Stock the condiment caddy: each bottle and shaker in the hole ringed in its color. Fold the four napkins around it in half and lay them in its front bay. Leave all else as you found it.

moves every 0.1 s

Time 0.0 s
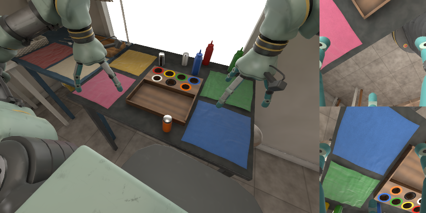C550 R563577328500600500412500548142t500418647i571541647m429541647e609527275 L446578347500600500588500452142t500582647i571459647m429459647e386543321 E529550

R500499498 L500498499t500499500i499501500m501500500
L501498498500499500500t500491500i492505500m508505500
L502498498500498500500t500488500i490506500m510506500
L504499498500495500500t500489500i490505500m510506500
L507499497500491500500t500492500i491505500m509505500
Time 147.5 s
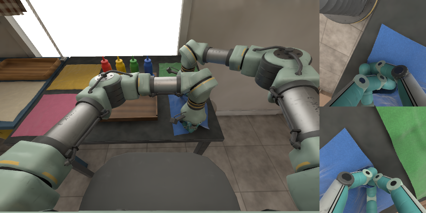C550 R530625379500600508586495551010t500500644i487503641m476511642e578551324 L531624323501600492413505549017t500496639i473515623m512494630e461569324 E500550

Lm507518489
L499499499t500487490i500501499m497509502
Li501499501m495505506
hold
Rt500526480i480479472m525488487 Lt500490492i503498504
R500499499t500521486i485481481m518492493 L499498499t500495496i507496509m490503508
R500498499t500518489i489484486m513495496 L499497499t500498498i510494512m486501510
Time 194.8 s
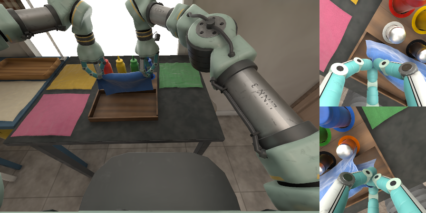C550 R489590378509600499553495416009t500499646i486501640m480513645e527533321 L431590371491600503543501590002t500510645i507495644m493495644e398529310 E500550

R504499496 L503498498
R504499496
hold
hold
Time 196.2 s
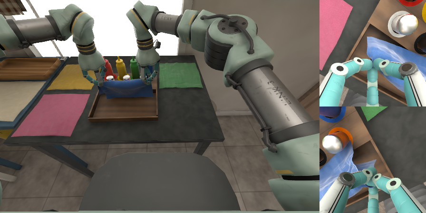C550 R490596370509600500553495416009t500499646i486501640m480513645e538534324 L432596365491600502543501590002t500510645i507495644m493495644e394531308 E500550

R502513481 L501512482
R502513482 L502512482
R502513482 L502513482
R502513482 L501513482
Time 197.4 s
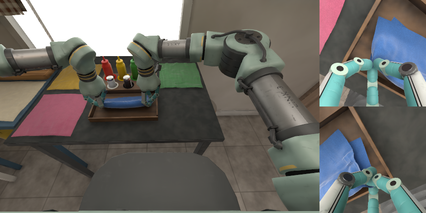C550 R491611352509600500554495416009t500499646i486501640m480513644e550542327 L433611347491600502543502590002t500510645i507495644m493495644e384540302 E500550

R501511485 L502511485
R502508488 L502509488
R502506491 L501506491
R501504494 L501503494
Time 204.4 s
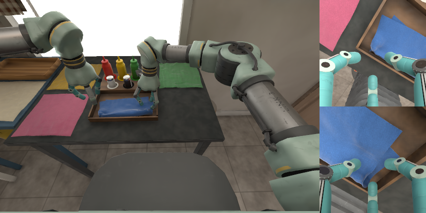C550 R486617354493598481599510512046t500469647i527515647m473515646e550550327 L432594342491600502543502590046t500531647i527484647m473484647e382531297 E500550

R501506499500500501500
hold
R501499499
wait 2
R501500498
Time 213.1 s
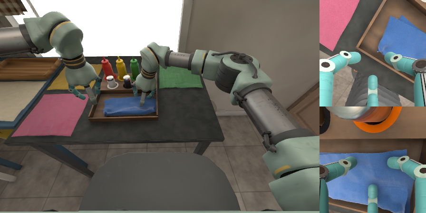C550 R478620365474597501582523448059t500462647i532518646m467519647e553556328 L432594342491600502543502590046t500531647i527484647m473484647e382531298 E500550

Ri507509502
Rt500496500i511511501m496502500
R502498499t500487500i520516500m489506500
R502494498i522516500
R502484498i521515499
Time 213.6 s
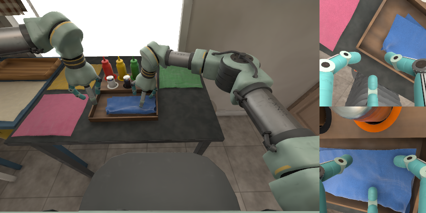C550 R478619365474597501582523448081t500452647i543528646m459523647e553555328 L432594342491600502543502590046t500531647i527484647m473484647e382531298 E500550

R503475497i515509499
R505461498500499500500
R508455497501497499500i497496500
R516463500503492497500i490491501
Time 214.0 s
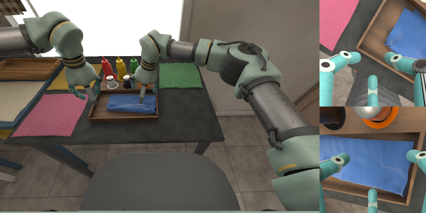C550 R479608364475597501583522449095t500449647i556535646m457525647e555548327 L432594342491600502543502590046t500531647i527484647m473484647e382531297 E500550

R525479504506488495500i489491501
R532492507507485494500
R535496507508484494500i496497500
R534496507508484494500
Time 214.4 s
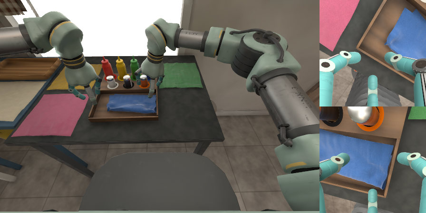C550 R489603367480598505592520465086t500449647i545527647m456525647e561542327 L432594342492600502543502590046t500531647i527484647m473484647e382531297 E500550

R534496507508484494500
R534496507507484494500
R534497507507484494500
R534497507508484494500
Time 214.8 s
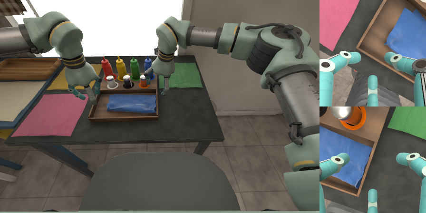C550 R501602370486598511598515486085t500449647i544526646m456525647e569538326 L432594342491600502543502590046t500531647i527484647m473484647e382531297 E500550

R533498508508484494500
R532499512507483494500
R530502518505483494500
R528506526504483494500
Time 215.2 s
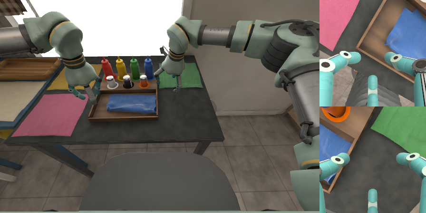C550 R511602374490598517599509506085t500449647i544526646m456525647e575536324 L432594342491600502543502590046t500531647i527484647m473484647e382531297 E500550

R525509532503483493500
R524511535502483493500
R523511536502483493500
R524511536502483493500
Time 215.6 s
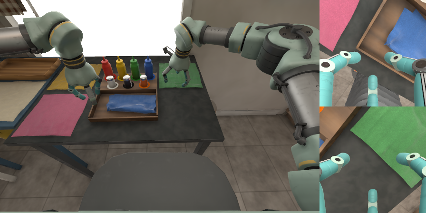C550 R521606387495598518596500529085t500449647i544526646m456525647e572539325 L432594342491600502543502590046t500531647i527484647m473484647e382531297 E500550

R523512535502483493500
R522518532502484493500
R519524527502485494500
R513529517502490496500
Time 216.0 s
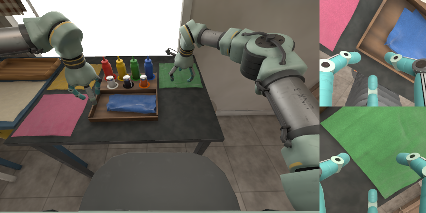C550 R529613399499598519587492548085t500449647i544526646m456525647e564545327 L432594342491600502543502590046t500531647i527484647m473484647e382531297 E500550

R507529507
R502523500
R501516498
hold
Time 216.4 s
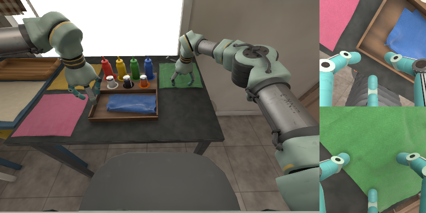C550 R530622402500598520585490551085t500449647i544526646m456525647e562551327 L432594342491600502543502590046t500531647i527484647m473484647e382531297 E500550

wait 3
R501499498
hold
R501499497
hold
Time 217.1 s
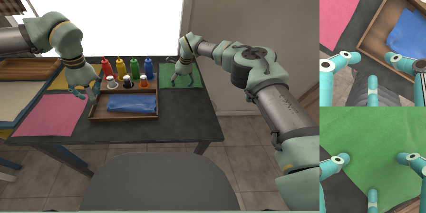C550 R530623402500598520585489551086t500449647i544526646m456525646e562552327 L432594342491600502543502590046t500531647i527484647m473484647e382531297 E500550

hold
R501499498m499500500
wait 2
R501500498
R501502498
R501503498
Rm498500500
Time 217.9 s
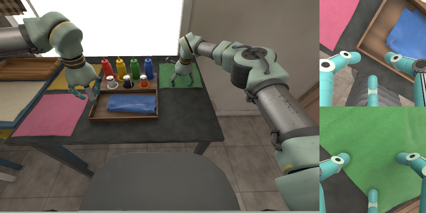C550 R530623402500598520585489551086t500449646i544526646m456526646e562552328 L432594342491600502543502590046t500531647i527484647m473484647e382531297 E500550

R501502498
Rm498500501
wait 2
R501502497t500499500
R501502495
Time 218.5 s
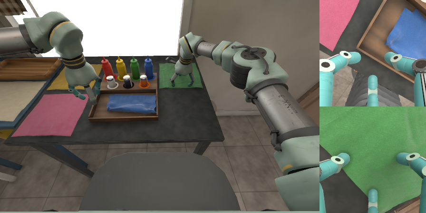C550 R530623402500598520585489551085t500449646i544526646m457526647e561552328 L432594342491600502543502590046t500531647i527484647m473484647e382531297 E500550

R501502491
R502502486m497499500
R502503481m495499500
R502504476
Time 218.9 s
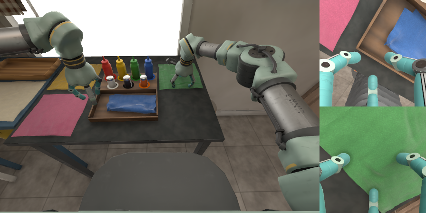C550 R530623399500598521585489551085t500450646i544526646m458527647e566550327 L432594342491600502543502590046t500531647i527484647m473484647e382531297 E500550

R502505472t500498501m494498501
R502506470
R502507469t500497501m493497501
R502508469
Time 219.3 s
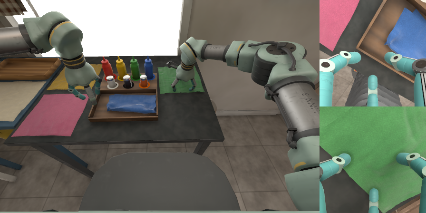C550 R531623390500598521585489551083t500451647i544526646m459527647e575547325 L432594342492600502543502590046t500531647i527484647m473484647e382531297 E500550

R502509468t500496500m492497500
R502509468t500495500m491497500
R502509467t500494500m490497500
R502509467m489497500
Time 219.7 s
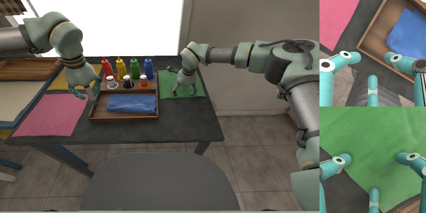C550 R531623381500598522585489551083t500452646i544526646m460527646e582545323 L432594342492600502543502590046t500531647i527484647m473484647e382531297 E500550

R502510466t500493501m488496500
R503510466m487496500
R503510466t500493501
R503510466m487496500
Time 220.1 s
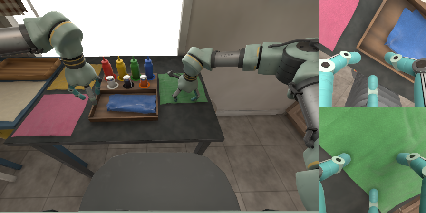C550 R531623372499598522585489551084t500451647i544526646m458526646e588544321 L432594342492600502543502590046t500531647i527484647m473484647e382531297 E500550

R503510466t500492500
R503511466m487496500
R503511465
R503511465m486495501
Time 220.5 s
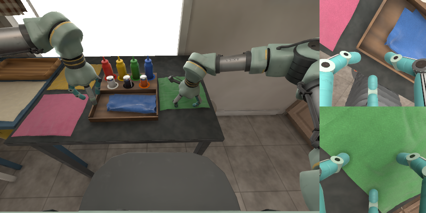C550 R531623362499598522585489551085t500449646i544526646m458526646e592542319 L432594342492600502543502590046t500531647i527484647m473484647e382531297 E500550

R503511465
R503510465t500494501m485495501
R504511465
R504511465m484495501
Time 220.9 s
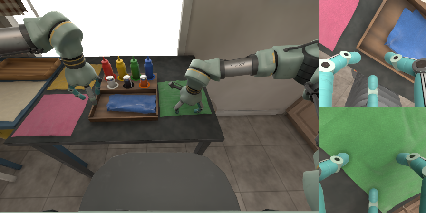C550 R532623353499598522585489551085t500448647i544526646m458526646e595542318 L432594342492600502543502590046t500531647i527484647m473484647e382531297 E500550

R504511464m483495500
R504511464
R503511466m482495500
R503510470
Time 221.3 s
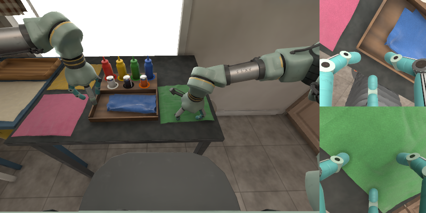C550 R532623343499598522585489551085t500449647i544526646m458526647e597541317 L432594342492600502543502590046t500531647i527484647m473484647e382531297 E500550

R503510475m481495500
R504509480t500495500m481495500
R503509485m480495499
R503509489
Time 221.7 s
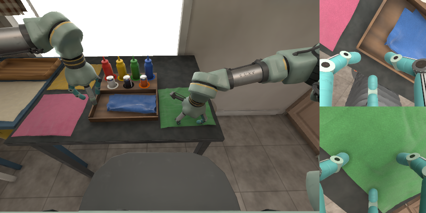C550 R532623338500598521585489551086t500448647i544526646m458525647e598541316 L432594342492600502543502590046t500531647i527484647m473484647e382531297 E500550

hold
Rm481496499
hold
Rt500496500
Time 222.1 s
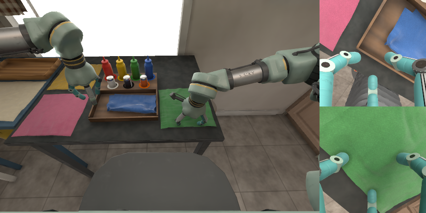C550 R532623338500598521585489552088t500448647i544526646m454524646e598541316 L432594342492600502543502590046t500531647i527484647m473484647e382531298 E500550

Rt500497500m483497500
Rt500502500i496497500m501498501
Rt500507500i491495499m509496500
Rt500510500i488493499m514494499 Lt500504500i503498500m497498500
R503506496t500508500i492495499m511493499 L504499499500499500500t500512500i511494500m489494500
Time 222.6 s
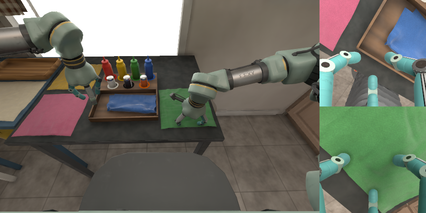C550 R532623337500598520585490551078t500450646i537521646m458526646e598541317 L432594343492600502543502590048t500532647i527484647m473484647e382531298 E500550

R503503498i497498500m509493500 L508499498500497500500t500514500i513493500m488493500
R504498499t500507500i499499500 L515500496500494500500
R504491500i500500501 L521500494500490500500i505497500m495497500
R503482502 L529501491500486499500
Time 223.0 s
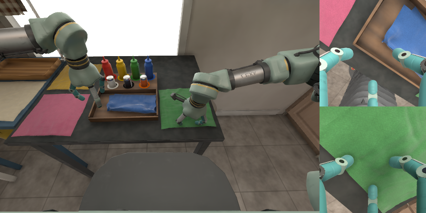C550 R533623337499598520585490551064t500457646i534519646m467519646e598541316 L436595341491600501537502593074t500545647i539477647m461478647e384531300 E500550

R501476504t500498501i506503501m494503501 L535501489500483498500
R499479511500500500500t500491500i510506500m489506500 L539502488499482498500
R499486514499500500500m490506500 L534501490499484499500
R499494511i506504500m494504500 L521501494
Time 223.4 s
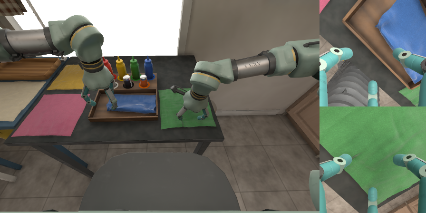C550 R532616340500598520585490551080t500451647i541524646m458524646e598536315 L448595338493600499517502599075t500545647i540477647m460477647e390533306 E500550

Rt500498500 L508499497500496499500
L501499498
hold
hold
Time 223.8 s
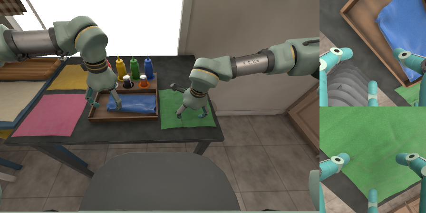C550 R532616341500598519585490551085t500449646i544525647m456525647e598536315 L450596337494600499513502599075t500545647i540477647m460477647e391534307 E500550

R500499501t500502500i499499500m501499500 L503499498500499500500
R500499504i498499500m502498500 L507499497500497500500
R500498509499500500500t500506499i493496499m507496499 L514500495500493500500
R499497514t500501500i499499500m501499500 L521501494500490499500
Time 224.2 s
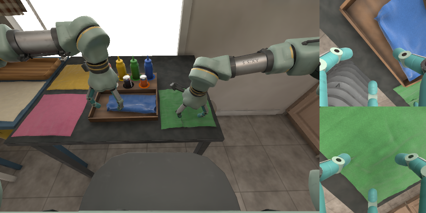C550 R532615343500598519585490551080t500452646i542524646m459524646e597536315 L453596337494600499509502600075t500545647i540477647m460477647e392534308 E500550

R499497520499500500500t500506500i493496500m507496500 L530501491499486499500
R498496525499499500500t500501501i500500501m500500501 L537502489499483498500
R498496528498499500500 L541502488499481498500
R498496528i502501500 L542502488499480498500
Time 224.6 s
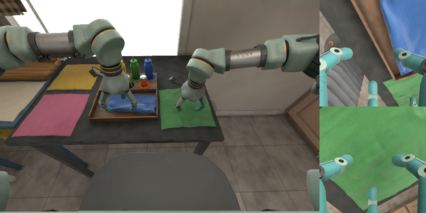C550 R532615351500599517585491552073t500455647i539522647m461522647e594536317 L465597333496600497490503599075t500545647i540477647m460477647e400537313 E500550

R498496528498500500500m499501500 L541502488499480498500
R498496528 L541502488499480498500
R498496529499500500500 L543504488499480499500
R498496528499499500500 L545506490499480499500
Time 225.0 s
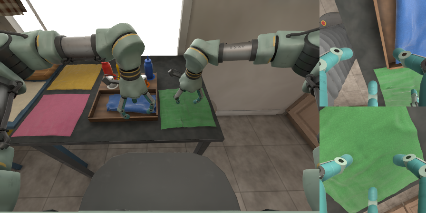C550 R531614362500599515585492552075t500454647i540523647m460523647e590536319 L480598330499600495466505594076t500546647i540477647m460477647e411541320 E500550

R498496528498499500500 L547509492499480500500
R498496529 L548511495499480501500
R498496529499500500500 L549512495500480501500
R498496528499500500500 L550512496500480501500
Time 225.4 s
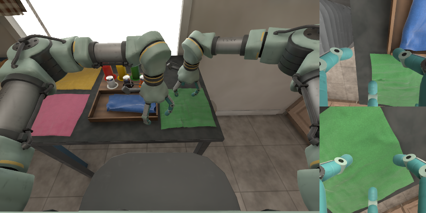C550 R530613373500599512584494553075t500454647i540523647m460523647e583537322 L497602328500600493443505582076t500546647i540477647m460477647e428546325 E500550

R498496528498500500500 L550512495499480501500
R498496528 L549511495499480501500
R498497528499499500500 L549512495499480501500
R498500527499499500500 L549512496500480501500
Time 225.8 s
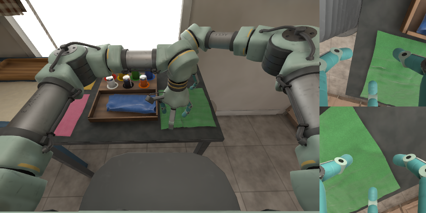C550 R529612383499600510584495554075t500454647i540523647m460523647e574539324 L515607326500600492424505565076t500546647i540477647m460477647e445551327 E500550

R498508520 L548515495500480501500
R499517512 L544519496500482501500
R499521504 L530525496500487500500
R499519501 L515528498
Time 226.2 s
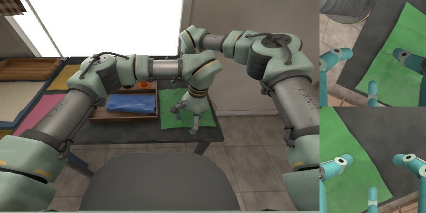C550 R529617389499600509584496554075t500454647i540523647m460523647e568544326 L531614325500600491412504547076t500546647i540477647m460477647e461557325 E500550

R499513499 L503524498
R499507498 L499517499
R499503498
L499502499
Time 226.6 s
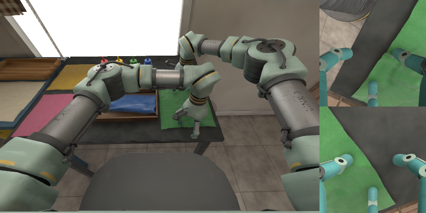C550 R529621389499600509584496554075t500454647i540523647m460523647e568547326 L532621325500600491411504545076t500546647i540477647m460477647e462562325 E500550

hold
hold
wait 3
R498497499 L497499500
hold
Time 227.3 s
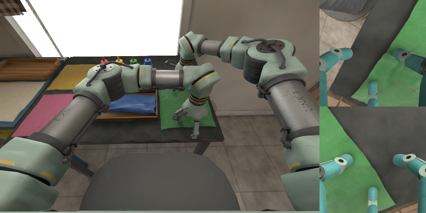C550 R529621389499600509584496554075t500454647i540523647m460523647e567547326 L532621325500600492411504545076t500546647i540477647m460477647e462562325 E500550

hold
R498498498
hold
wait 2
R500502498 L499501499
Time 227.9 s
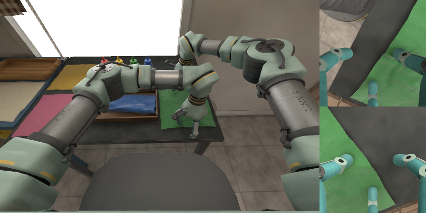C550 R528621389499600509584496554075t500454647i540523647m460523647e567547326 L532621325501600492411504545076t500546647i540477647m460477647e461562325 E500550

R500505499 L499504501
R500508499 L500506502
R500507499 L500507502
R499506498 L500504501
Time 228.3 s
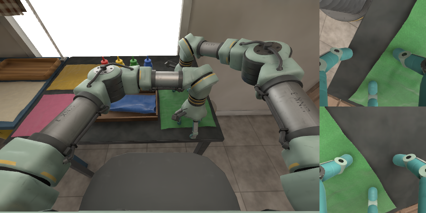C550 R528624390499600509584496554075t500454647i540523647m460523647e567548326 L532623326501600491411504545076t500546647i540477647m460477647e462564325 E500550

R499504498 L499501500
hold
R500503499
R500502499 L499501500t500501500
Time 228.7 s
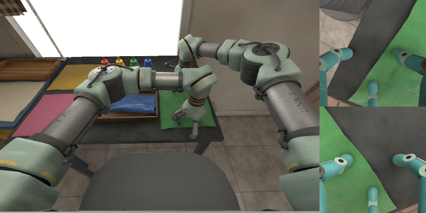C550 R528624390500600509584495554075t500454647i540523647m461523646e566549327 L532624327501600492411504545075t500545647i540477647m461477647e462564325 E500550

Lm499500500
hold
Rm499500501
hold
Rt500500499
hold
R499502498 Lt500502500m498500501
hold
Rt500502501i498499500m501499501 Lt500498500i498501500m501501501
Rt500511501i490495500m509494500 Lt500489500i490506500m509506500
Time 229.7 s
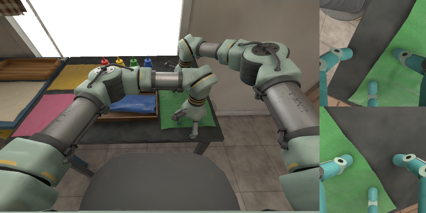C550 R528624390500600509584495554074t500455647i539522647m461523647e566549327 L532624327501600492411504545074t500545647i539477647m461477647e462564325 E500550

R500502497t500512500i490494500m510494500 L499501500t500488500m510506500
Rt500512500i489494500m507496500 L499501501t500488500i489506500m510507500
R499502497t500513500i489494500m498500500 Lt500497500i489506500m510507500
R498502497t500512500i489494500m497501500 L499501500t500502500i489506500m511507500
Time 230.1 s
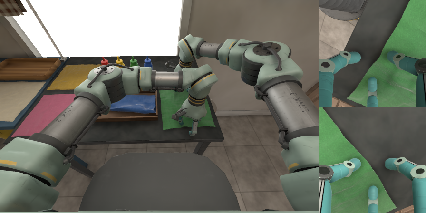C550 R528624389500600509584495554052t500470647i526515647m464522647e567548327 L532624327501600492411504546052t500536647i526485647m469481647e461564325 E500550

R498501496t500513500i489493500 L498502500i489507500m511507500
R500501496t500508499i494496499m501498500 L497502500i490506500m512508499
R500502496t500505498i495497498m507493499 L497502500i494503500m502503499
R500502496t500507497i492495496m513489498 L497502500t500497499i497501498m505505497
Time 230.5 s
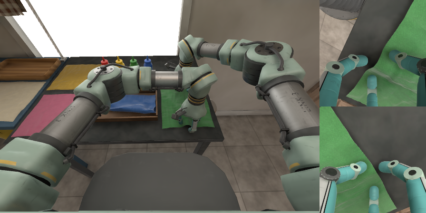C550 R528624389500600509584495554039t500480646i518510646m465523646e568548327 L532624328502600492411505546043t500539647i516491647m473483648e461564325 E500550

R499501496t500508497i490494495m514489497 L497501500t500492498i495503496m509507496
R498501496 L498501501t500489498i491505495m513509496
R499500496t500505499i494497498m508494498 L499500501t500490498i492505495m511506496
R500498499i496498499m505497499 L500498498i494504497m507504497
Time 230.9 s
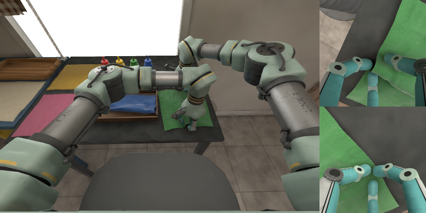C550 R529625387499600509584496554014t500488643i507504642m479512643e569548326 L532624328500600492411504545020t500529645i507496642m485491643e462564325 E500550

Rt500503500m504497500 Lt500494499i495503499m505503499
Rt500503500i497498500m503498500
Rt500503499m503498500 Lt500497500i497502500m503502500
Rt500504499i497498500m503498500 Lt500496500i496502499m504502499
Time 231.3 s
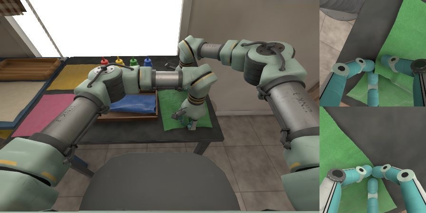C550 R529624388499600509584496554007t500491644i505503642m483510643e569548326 L532624328500600492411504545012t500524644i504498642m488494643e462564325 E500550

Rt500493503i509505505m496502504 Li496502499m504502499
Rt500493503m503498503 Lt500496500i495502499m505502499
Rt500497501i504502502m499501501 L499499499t500497499i495502498m506502498
Rt500505498i493496497m503498498 Lt500497500i494502498m506502498
